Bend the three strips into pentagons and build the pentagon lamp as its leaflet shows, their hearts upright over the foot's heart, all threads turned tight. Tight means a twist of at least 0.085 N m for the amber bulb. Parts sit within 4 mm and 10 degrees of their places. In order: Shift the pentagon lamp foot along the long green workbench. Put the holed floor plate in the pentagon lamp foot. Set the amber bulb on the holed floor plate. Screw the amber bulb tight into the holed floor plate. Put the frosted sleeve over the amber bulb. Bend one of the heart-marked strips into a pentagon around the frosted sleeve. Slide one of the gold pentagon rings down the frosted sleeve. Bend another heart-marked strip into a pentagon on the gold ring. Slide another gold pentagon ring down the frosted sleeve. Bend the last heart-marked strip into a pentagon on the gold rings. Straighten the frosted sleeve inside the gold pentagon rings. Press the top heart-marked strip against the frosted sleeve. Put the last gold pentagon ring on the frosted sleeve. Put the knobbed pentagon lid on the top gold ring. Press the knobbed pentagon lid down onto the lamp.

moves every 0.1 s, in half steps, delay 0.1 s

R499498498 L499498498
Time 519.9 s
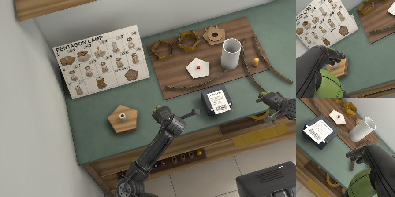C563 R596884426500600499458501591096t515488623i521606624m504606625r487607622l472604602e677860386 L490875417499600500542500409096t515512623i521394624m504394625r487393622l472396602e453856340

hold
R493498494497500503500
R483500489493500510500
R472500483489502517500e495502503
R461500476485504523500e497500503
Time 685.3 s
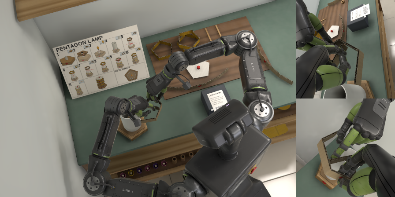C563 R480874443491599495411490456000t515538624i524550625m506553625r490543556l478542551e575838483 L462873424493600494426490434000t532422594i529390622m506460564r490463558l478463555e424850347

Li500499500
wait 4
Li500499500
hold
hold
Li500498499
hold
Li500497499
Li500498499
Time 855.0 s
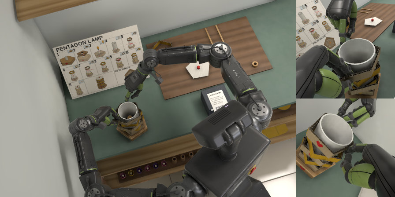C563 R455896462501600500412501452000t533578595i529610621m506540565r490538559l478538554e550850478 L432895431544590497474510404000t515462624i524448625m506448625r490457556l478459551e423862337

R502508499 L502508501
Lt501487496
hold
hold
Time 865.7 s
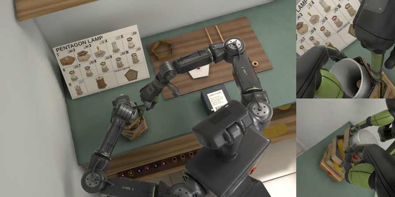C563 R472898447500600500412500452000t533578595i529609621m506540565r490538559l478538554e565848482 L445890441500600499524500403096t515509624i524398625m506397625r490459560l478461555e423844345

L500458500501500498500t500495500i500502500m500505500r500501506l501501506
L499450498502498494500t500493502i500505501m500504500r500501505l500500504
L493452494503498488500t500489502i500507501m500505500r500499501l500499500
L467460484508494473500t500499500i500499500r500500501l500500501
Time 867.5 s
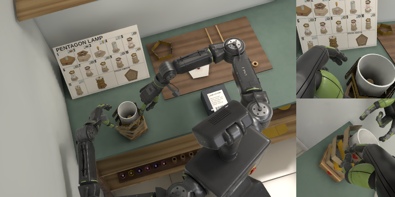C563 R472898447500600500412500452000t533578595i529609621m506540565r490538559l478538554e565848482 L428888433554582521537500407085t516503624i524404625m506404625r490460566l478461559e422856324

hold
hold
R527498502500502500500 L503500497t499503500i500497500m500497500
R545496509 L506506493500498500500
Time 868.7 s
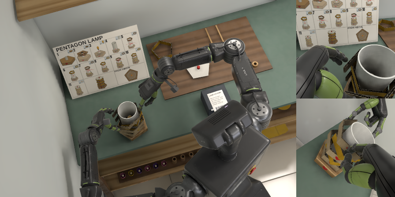C563 R471897453500600500412500453000t533578595i529609621m506540565r490538559l478538554e565849482 L429897432553582522538500408080t515500624i524406625m506405625r490459566l479461559e422859323

R502498501 Lt500493501i500504501m500504500r500500499l500499499
L503498503t500498500i500501500m500501500r500501500l500499500
L503498503t500493501i500504501m500504500r500500499l500500499
L503496503500498500500t500498499i500503499m500505500r500500501l500500501
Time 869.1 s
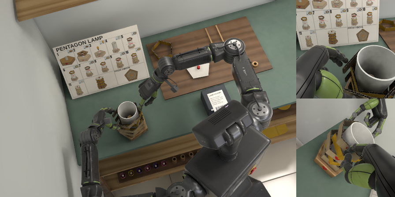C563 R471897453500600500412500453000t533578595i529609621m506540565r490538559l478538554e565849482 L429897433553582522538500408074t515497625i524408626m506407625r490460566l479461559e422859324

L503496503
L505498504t500499499i500503499m500505500l500500501
L503498503500498500500t500496500i500506500m500505500
L503498503t500495500i500507500m500505500
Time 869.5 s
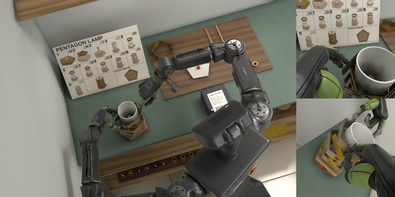C563 R471897453500600500412500453000t533578595i529609621m506540565r490538559l478538554e565849482 L429897434553582523540500408065t515494624i524413625m506414625r490460566l479461560e422859324

Lt500494500i500506500m500505500
L504498501500498500500t500495500i500505500m500505500
R502498501 L503498503t500496500i500505500m500505500
L503498503t500496500i500505500m500505500
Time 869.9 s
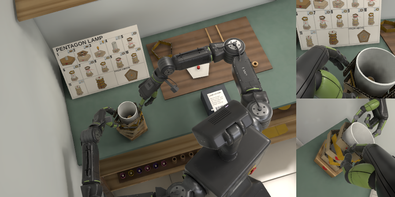C563 R471897453500600500412500453000t533578595i529609621m506540565r490538559l478538554e565849482 L429897435553582523541500409052t515487624i524420625m506420625r490460566l479461560e422859325

L505496504500498500500t500496500i500505500m500505500
Lt500496500i500505500m500505500
L504498501500498500500t500496500m500505500
R501498498 L503498503500496500500t500496500i500504500m501505500
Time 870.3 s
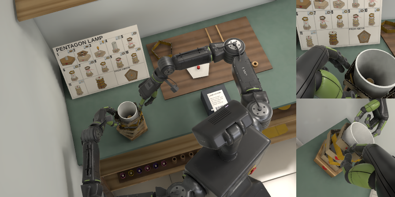C563 R471898453500600500412500453000t533578595i529609621m506540565r490538559l478538554e565849482 L430897435552582524542500409042t515483624i524426625m506426625r490460566l479461560e422859325

L503498503t500496500i500504500m501504500
L503498503500496500500t500496500
Lt500496500
Lt500501500i500497500m500496500
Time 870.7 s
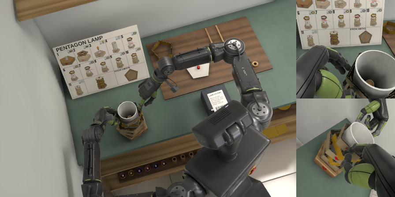C563 R471898453500600500412500453000t533578595i529609621m506540565r490538559l478538554e565849482 L430897436552582525544499410034t515478624i524430625m507430625r490460566l479461560e422859325

R506498502 L497496497t500502500
R516498503 L489496495
R537498509e532492505 L481498492
R552498513 L478498491e499498502
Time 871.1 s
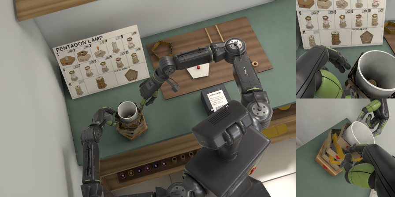C563 R474898454500600501412500453000t533578595i529609621m506540565r490538559l478538554e569849483 L427897436552582525544500410039t515480624i524427625m507426625r490460566l479461560e422859325

R539498509 L485498494
hold
R502500501
hold
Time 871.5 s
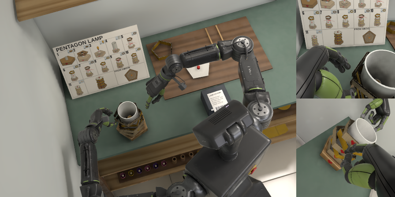C563 R479898455500600500412500453000t533578595i529609621m506540565r490538559l478538554e573848483 L425897435552582525544499410039t515480624i524427625m507426625r490460566l479461560e422859324

hold
hold
hold
hold
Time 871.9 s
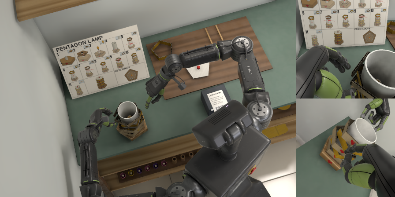C563 R479898455500600500412500453000t533578595i529609621m506540565r490538559l478538554e573848483 L425897435552582525544499410039t515480624i524427625m507426625r490460566l479461560e422859324

R502506494496500505500 L503498497t500512500i500488500m500488500
R503514490495500509500 L506500495t500524500i500476500m500477500
R505518491495500511500 L506502493
R503518490495500511500 L506502493i500487500
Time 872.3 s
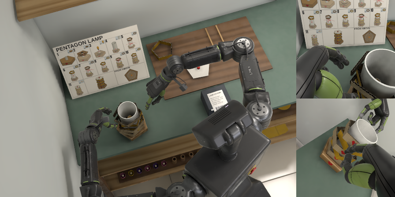C563 R479900454494600497412494453000t533578595i529609621m506540565r490538559l478538554e576851483 L426897434552582525544499410078t515500625i524406625m507407626r490460566l479461560e422859324

R503520488493500510500 L506502493499498502500
R503520488493500510500 L504502493
R503520490495500511500 L504500493
R503518490495500511500 L506500493502500501500
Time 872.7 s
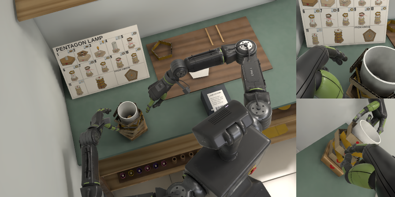C563 R479905452487599493413485454000t533578595i529609621m506540565r490538559l478538554e579855483 L426898433551582525545500411087t515504624i524402626m507403625r490460566l479461560e422859322

R501520490495500511500 L506502493
R500524492495500511500 L506502493500498500500
R499526496495500511500 L506502495
R496526499495500509500 L504504495
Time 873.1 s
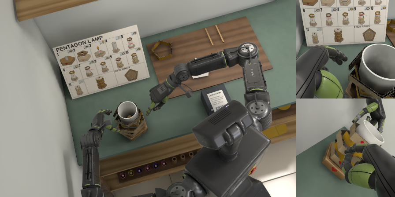C563 R478910450479597488414476454000t533578595i529609621m506540565r490538559l478538554e582861482 L427899432551582526546500411087t515504624i524402626m507403625r490460566l479461560e422859321

R496522499496500507500 L504510493
R495520496496500507500 L506518495
R493514496 L507532498
R491506495 L510544501
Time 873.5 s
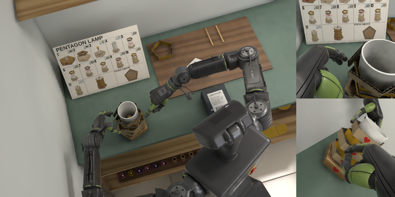C563 R477915450474596486415471455000t533578595i529609621m506540565r490538559l478538554e582865481 L428903431551582526546500411087t515504624i524402626m507403625r490460566l479461560e423861320

R491502495 L516538503
R493502496 L520522504t500499500
R495500496 L514508502t500494501i500502500m499502500r500500499l500500499
R495498496 L504502501t500495500i500504500m500505500l501500500
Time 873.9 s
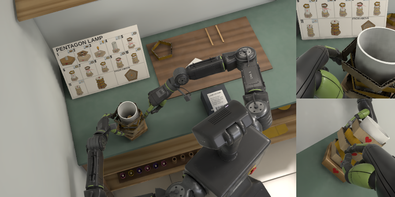C563 R474916449474596486415471455000t533578595i529609621m506540565r490538559l478538554e580865481 L431910432551582526546500411085t515503624i524403626m507403625r490460566l479461560e423863321

R497498497 L499498502t500495500i500504500m500505500
R499498498 L499498502500502500500t500497500i500504500m500505500
Lt500497500i500504500
R501498498 L500498500t500497500i500501500
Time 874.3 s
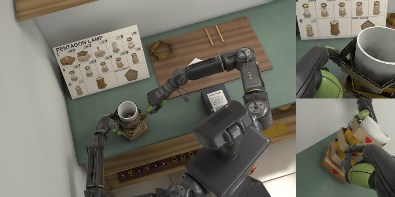C563 R474916449474596486415471455000t533578595i529609621m506540565r490538559l478538554e579865481 L431910432551582526545500411074t515498625i524408626m506409625r490460566l479461560e423864322

R499498498 L499496502t500497500i500503500m500503500
Lt500497500i500501500
R500498500 L500498500502502501500t500492500i500505500m500505499r500500498l500500498
R500498500 L500498500t500496500m500505500r500500501l499500500
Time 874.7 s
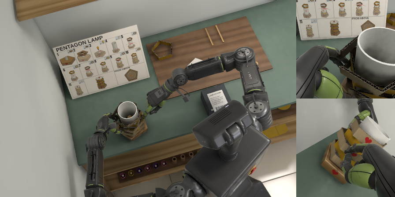C563 R473916449474596486415471455000t533578595i529609621m506540565r490538559l478538554e578866481 L430910433551582526545501410067t515493625i524411626m506413625r490460565l479461559e423864322

L501498502t500497500i500504500m500505500r500500501
R501498498 Lt500497500i500504500m500505501l500500501
R499498498 Li500504500m500504500
L499498502t500497500i500504500m500505500
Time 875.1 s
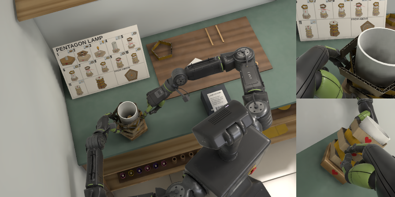C563 R473916449474596486415471455000t533578595i529609621m506540565r490538559l478538554e578866481 L430910433551582526544501410056t515489625i524416626m506419626r490460566l479461559e423864322

Lt500497500i500505500m500504500
R501498498 L501496502500502500500t500496500i500505500m500505500
R499498498 L501496502t500496500i500505500
L501498504t500496500i500505500m500505500
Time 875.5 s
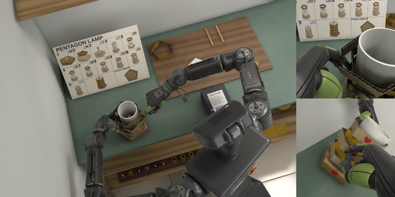C563 R472916448474596486415471455000t533578595i529609621m506540565r490538559l478538554e577866481 L430910434551582525544501410047t515485625i523422626m506424625r490460566l479461559e423864323

L503498505t500496500i500505500
R501498498 L503498505t500496500i500506500m500505500
R499498498 L502498507t501500500i500506500
L504498507t501494499i500503499m500503499r500500499
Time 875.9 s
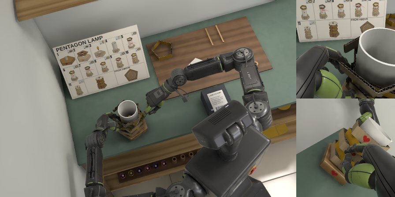C563 R472916448474596486415471455000t533578595i529609622m506540565r490538559l478538554e577866481 L430910435551582525543501410038t514482625i523429626m506430625r490460566l479461559e423865325

L505498506t502489498i500504499m500505499r500500497l500500497
Lt502490499m500504499r500500498l501500498
R506498502i499501499 L498498499t501495500i500501500m500501500l500500499
R513498504i499502499 L491498495t501501500i500498500m500495500r500500501l500500501
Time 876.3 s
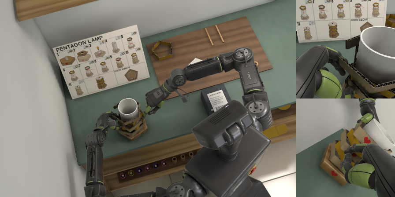C563 R472916448474596486415471455000t533578595i529609622m506540565r490538559l478538554e577866481 L430910436551582525543501410028t515475624i524431625m506434624r490460564l479461558e423865325

R527494506 L481498492t500505501i500495501m500493501r500500502l500500502e498494499
R535490508 L476498491m500494501
R524492505i500500501 L483496493i500497500
hold
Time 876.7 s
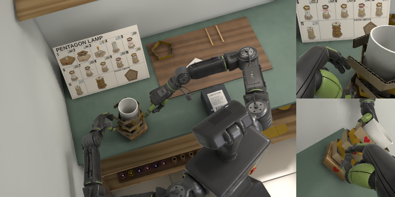C563 R477915450474596486415471455000t533578595i528611621m506540565r490538559l478538554e583865481 L426910435551582525543501410038t515479625i524426626m506427625r490460566l479461559e423864325

hold
hold
R502498499
hold
L488486497499502502500t500511500i500489500m500489500
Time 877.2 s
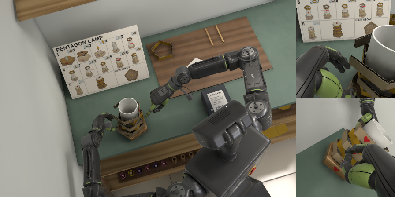C563 R477915450474596486415471455000t533578595i528610622m506540565r490538559l478538554e583865481 L425910435551582525543501410039t515480625i524426625m506426625r490460566l479461559e423864325

L462468495496504505500t500523500i500477500m500477500
L453446503495506509500t501528499i500473500m500469500
L466424517492510514500t501522498
L483410530489514517500t500513498i500492499
